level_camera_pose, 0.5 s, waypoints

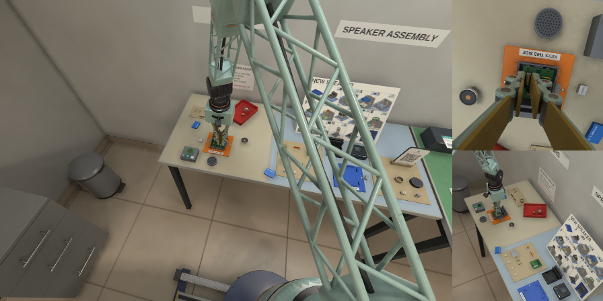R -26 846 670, 0 100 0, -97 0 22, 11. Base. Camera 901, 0 81 58, 100 0 0
R494711417500600500403500522011 B500500500

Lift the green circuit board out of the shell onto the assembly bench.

R494713417500600500403500522011
